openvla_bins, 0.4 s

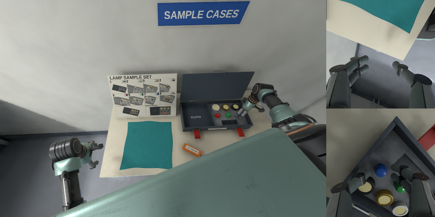R 520 32 870, 0 54 84, -67 62 -40, 45, tips 0 -32 145, 12 30 146, -12 31 147. L -347 239 657, -5 41 91, 34 86 -37, 53, tips 0 36 146, 12 -35 146, -12 -35 146. Base. Head -20 57. Camera 808, 0 -54 -84

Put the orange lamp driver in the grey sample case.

99 131 96 130 142 151 92 128 128 128 128 128 128 128 128 128 128 128 128 128 128 128 109 128 128 128 128 128 128 128 128 128 128 128 128 128 128
